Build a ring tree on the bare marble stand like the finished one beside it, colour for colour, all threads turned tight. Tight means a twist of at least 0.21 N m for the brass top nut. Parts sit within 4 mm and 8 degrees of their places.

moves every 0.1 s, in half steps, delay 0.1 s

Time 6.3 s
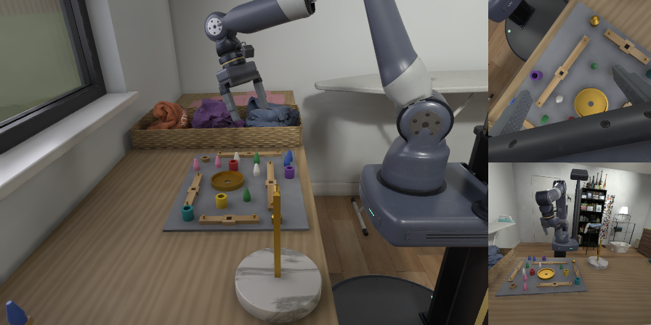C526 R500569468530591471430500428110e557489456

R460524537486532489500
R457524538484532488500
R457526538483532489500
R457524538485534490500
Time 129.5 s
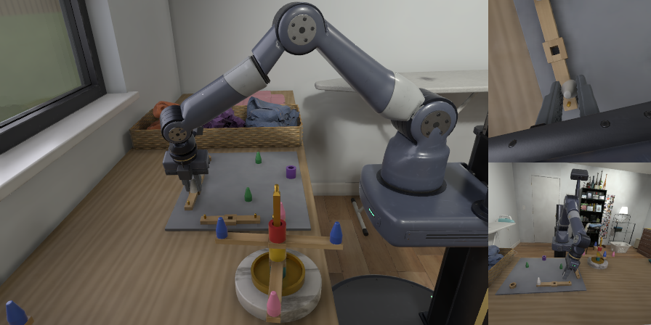C526 R459615453502594534600500494021e528513436

R496500489
R489504476
R486508469
R487512472
R494514482
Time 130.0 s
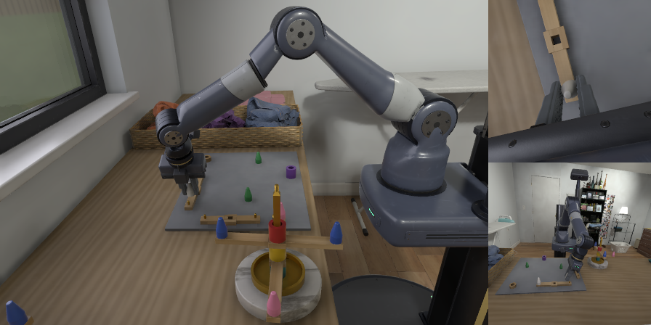C526 R456617448502594534600500494021e526517433

R499518494
R500518500
R502516501
R502510501
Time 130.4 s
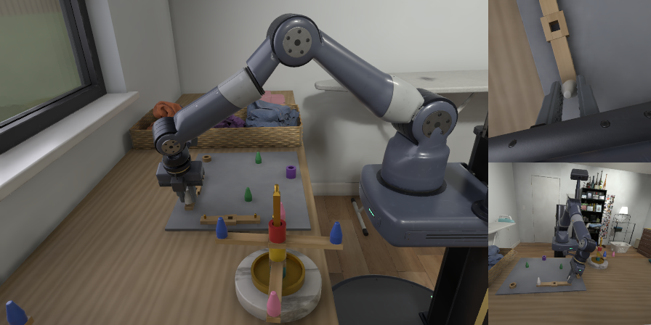C526 R456621446502594534600500494021e524519432

hold
hold
R502498501500500500515
hold
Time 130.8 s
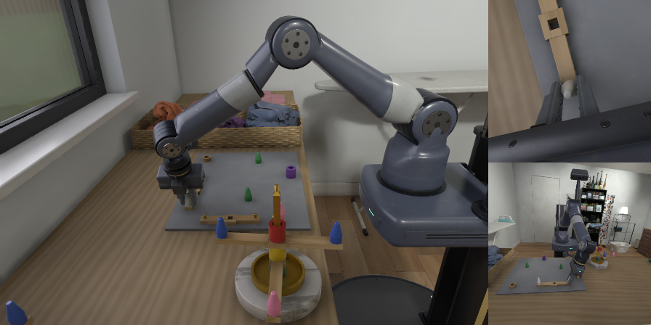C526 R456622446502594534600500494021e524519432

hold
hold
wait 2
R501482496
R500466490
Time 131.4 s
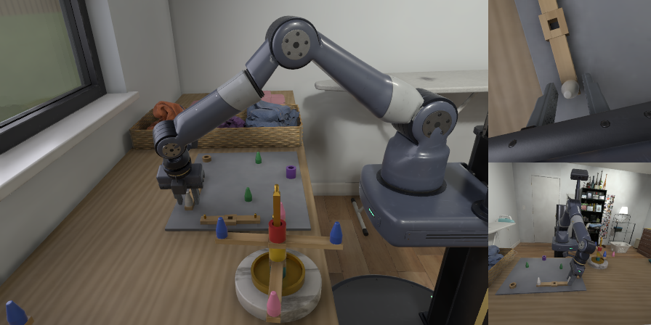C526 R456621446502594534600500494036e524519432

R501454488
R502454491499500502500
R502468504
R503486522497500500510
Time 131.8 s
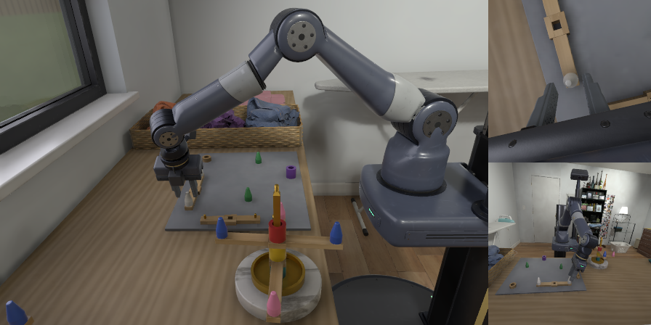C526 R455613444501594533600501494036e527514431

R504500544494500501500
R507504559494500501500
R508506567493500499500
R505506568492502501500
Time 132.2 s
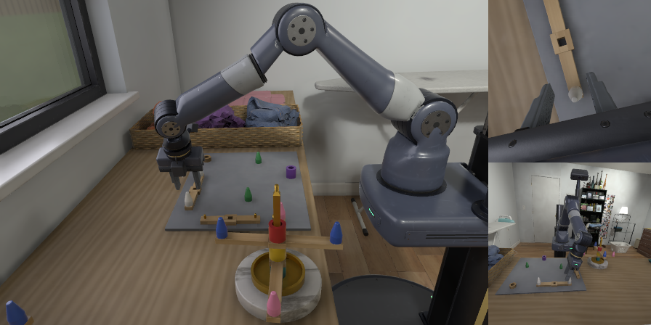C526 R456613456501596529600500494046e528513439

R504510557
R505514539497500500500
R503524525497500500500
R503532515
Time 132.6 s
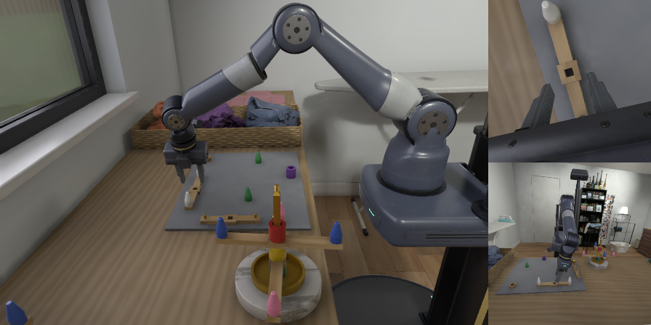C526 R457616465501597526600501494046e527515444

R503522505
hold
hold
R502510501
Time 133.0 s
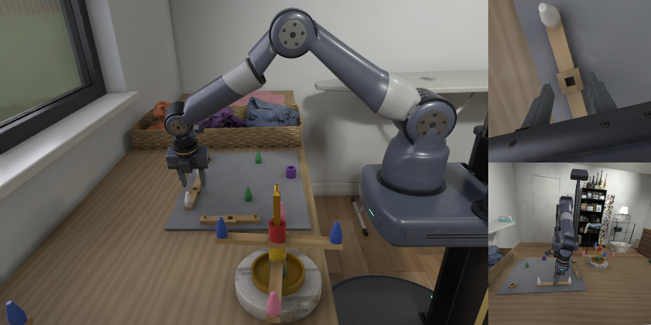C526 R457620466501597526600501494046e526516445

R502522501
R503526502
R503520502
R502510501
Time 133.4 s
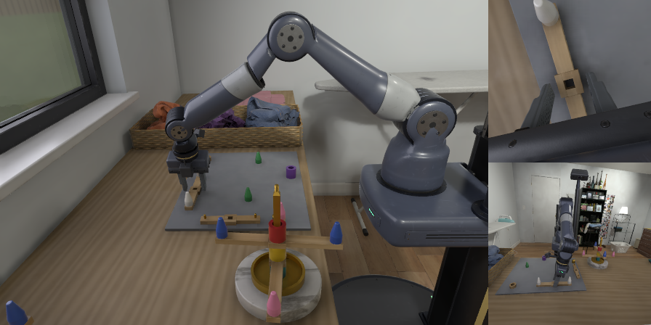C526 R457624466501597526600501494046e524519445

R502502501
hold
R502498501500500500474
hold
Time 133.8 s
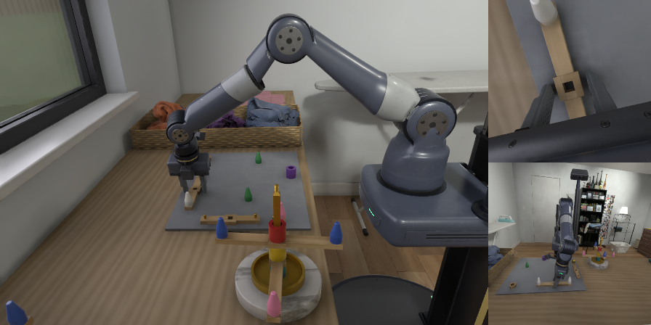C526 R457625466501597526600501494042e524519445

hold
hold
hold
hold
R503482500
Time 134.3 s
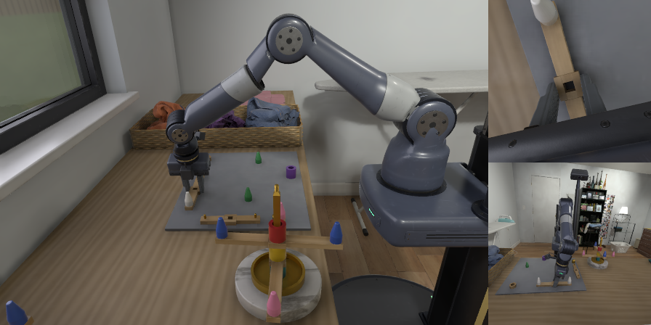C526 R457625466501597526600501494031e524519445

R502462497
R509442482
R519432464
R528428445500502500500
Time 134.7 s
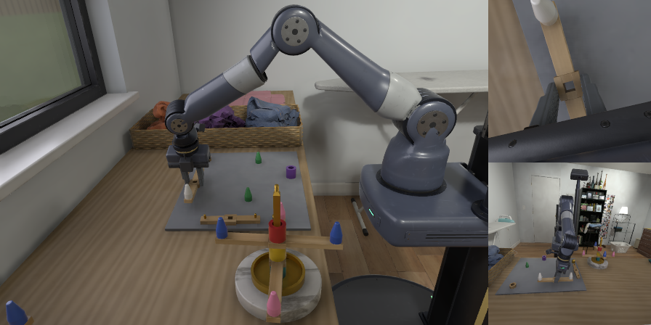C526 R459612461501597526600501493031e529512443

R533432432
R537438425
R539440419500502500500
R540442417
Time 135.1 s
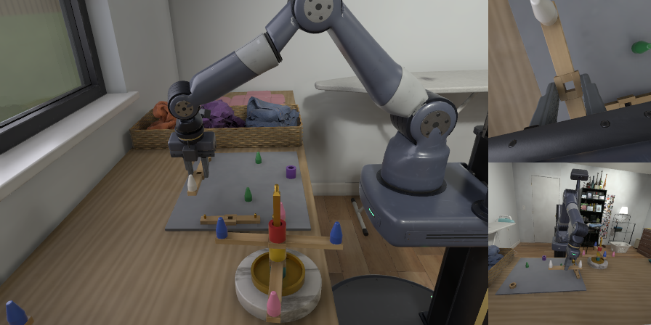C526 R466600446501597526600501492031e538501435

R542446418498502499500
R542448418498502499500
R540448417
R540448417500502500500
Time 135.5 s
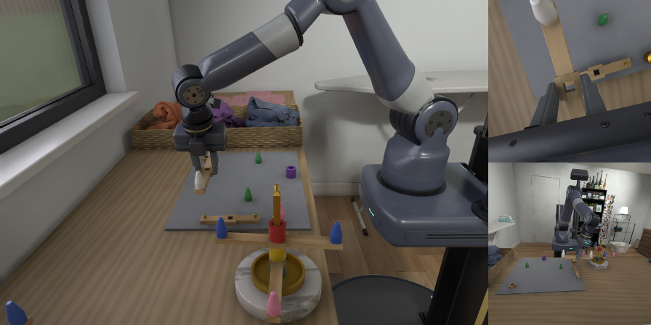C526 R475589428501597526600501491031e547494427

R541448415
R541450415498502499500
R541452415498502499500
R543454414500502500500
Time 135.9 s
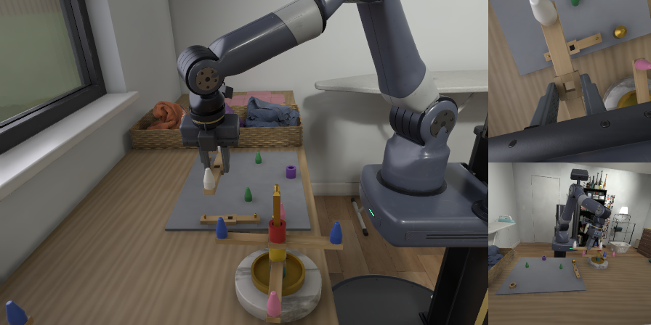C526 R484578408502597526599501490031e556490421

R543456414500502500500
R544454412
R544456412498502499500
R543460414498504499500
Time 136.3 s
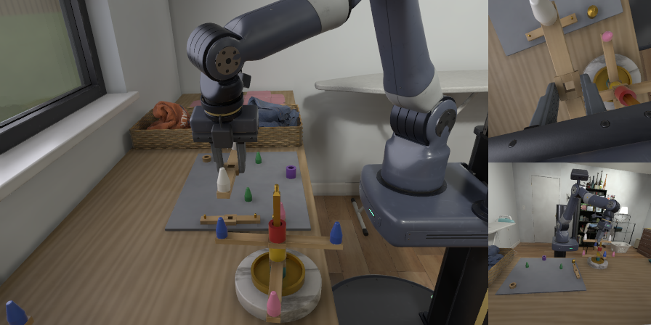C526 R493569389502597526599501488031e561488415

R543466414
R539474421
R535482430500502500500
R524498450
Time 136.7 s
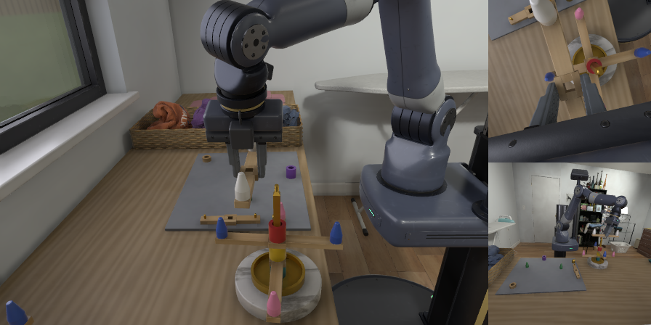C526 R502563370503597526599501486031e564489408

R515510471
R507508488
hold
hold
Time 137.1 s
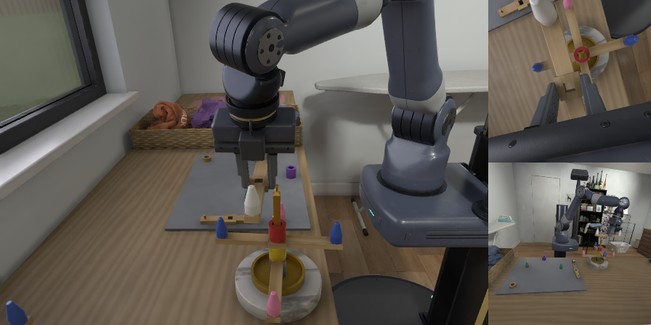C526 R503565367503597526599500486031e564490406

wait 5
R516500515
R529502528
R535504533
R534510532
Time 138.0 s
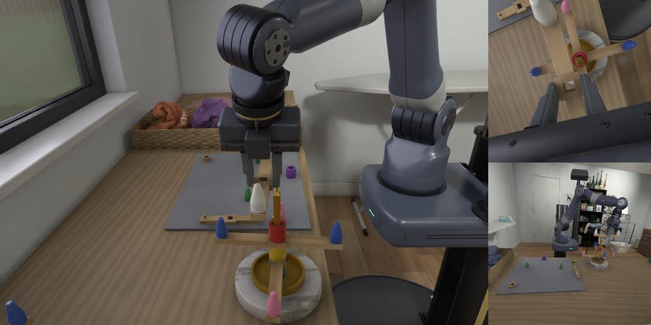C526 R507565371503597525599501486031e568487409

R524516521
R511520511
R503526502
R502528501
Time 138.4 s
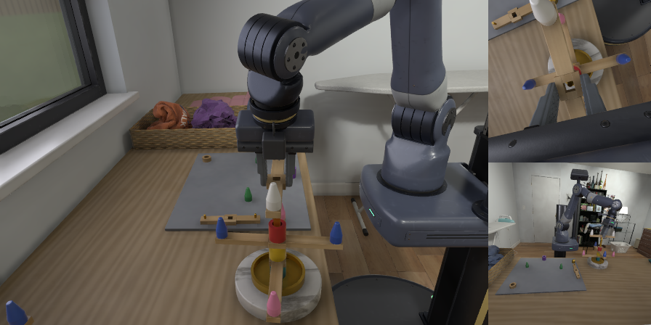C526 R511570374503597526599501486031e570486411

R502532501
R500538503
R500550503
R500560503
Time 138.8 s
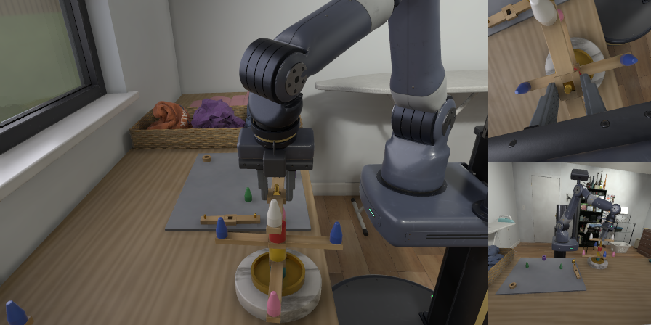C526 R511578374503597526599501486031e567487409

R502554501
R503538502
R503520502
hold
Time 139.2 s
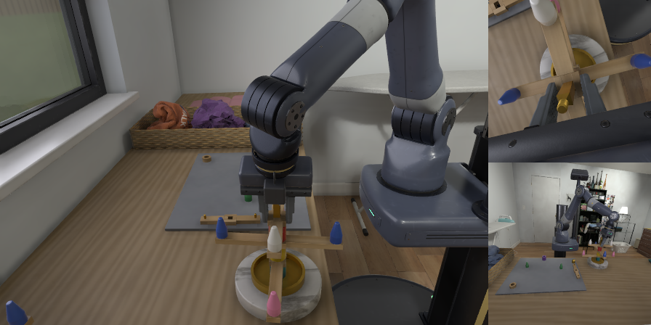C526 R511588374503597526599501486031e565489406

hold
R502498501500500500515
hold
hold
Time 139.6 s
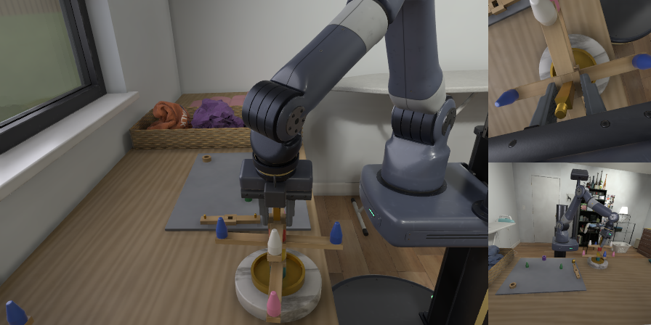C526 R511589374503597526599501486037e565490406

hold
hold
hold
R500480497
R501460493
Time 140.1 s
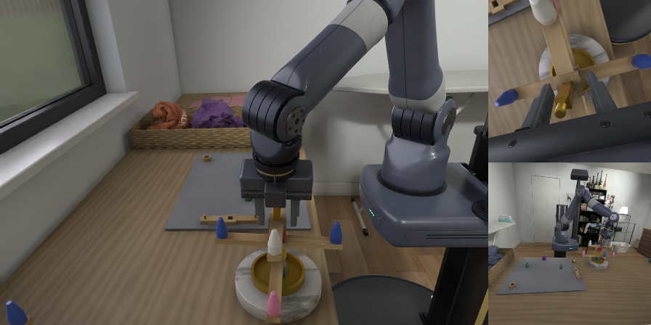C526 R511586373503597526599501486046e565489406

R501438493
R501424496
R503416512
R506416531500498500500
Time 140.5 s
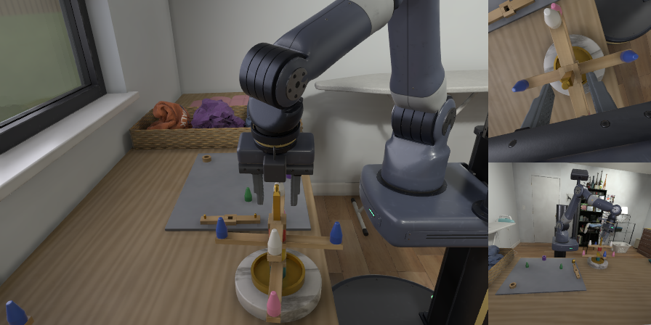C526 R511572373503597526599501486046e569486410

R510426559501498498500
R510438581503498500500
R507458597503498500500
R501476605503498500500
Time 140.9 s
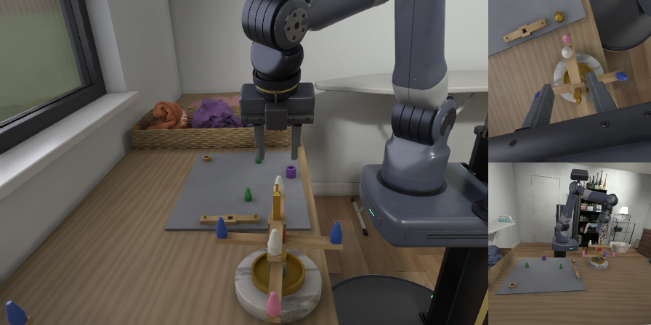C526 R513559389503596527599501488046e577480421

R494492610503498500500
R489504611503498500500
R481514608503498500500
R475522605503498500500
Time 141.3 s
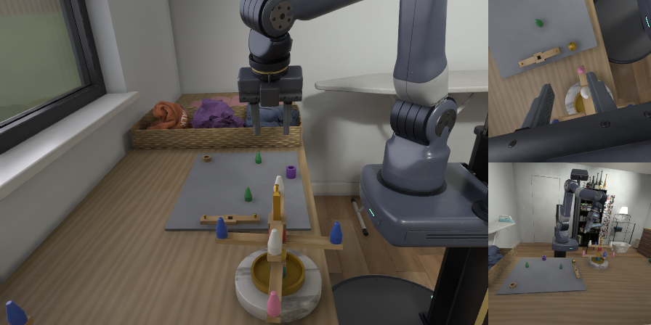C526 R509560416503596528599500490046e582477430

R472528603503498500500
R472532603504498501500
R477536604504498501500
R481538602503498500500
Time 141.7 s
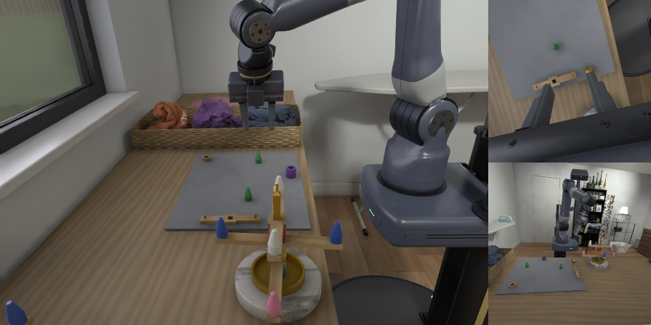C526 R504566435503595530600500491046e579478434

R486540601503498500500
R493544602503498500500
R500546597
R507550597502498501500
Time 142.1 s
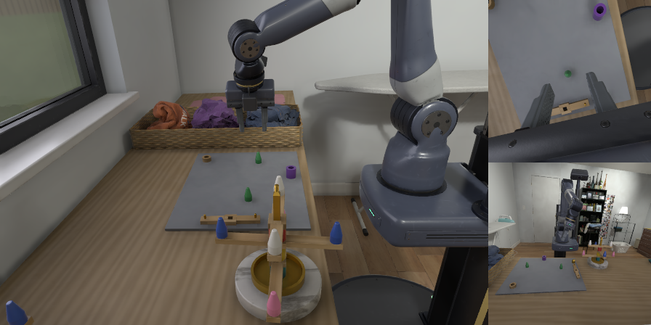C526 R503575457503595531600500492046e575479439

R521556590503498502500
R535562581504498501500
R550568565
R562572551
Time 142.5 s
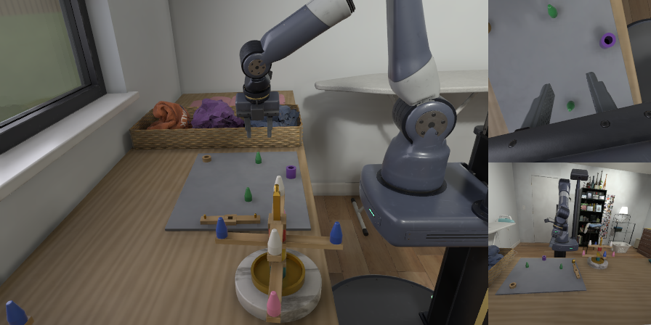C526 R509589475502594533600500493046e572480444

R571570539502498501500
R575568528
R569568522
R559566519
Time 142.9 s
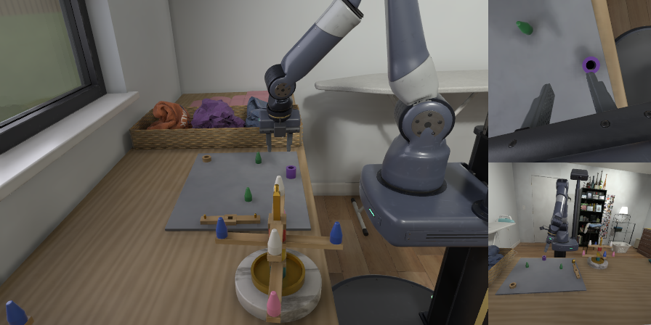C526 R525605482501594534600501494046e570481448

R540558514501500498500
R524544509
R512524504
hold
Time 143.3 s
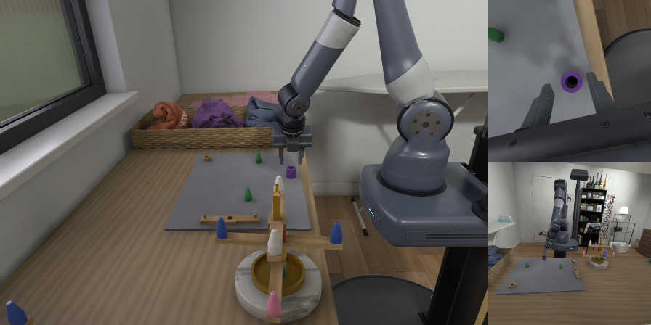C526 R531615484502594534600500494046e564484452

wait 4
R500500500
hold
hold
hold
R500516500
R500532503
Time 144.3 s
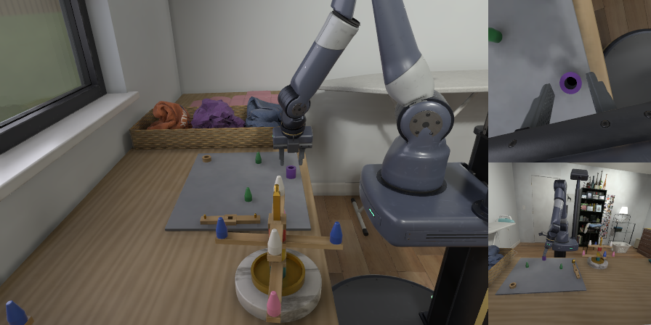C526 R531615484502594534600500494046e563485452

R501538506
R502534504
R502520501
hold
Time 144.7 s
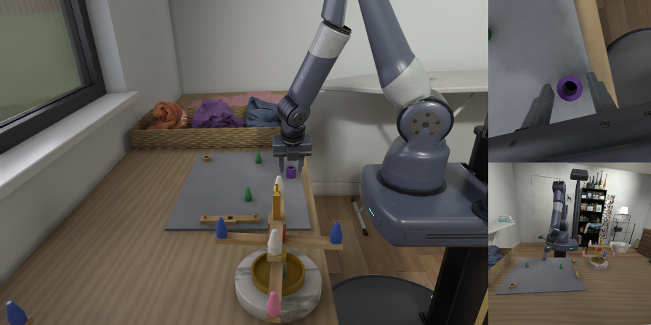C526 R531623485502594534600500494046e556489455

hold
R500498500500498500474
hold
R502500501
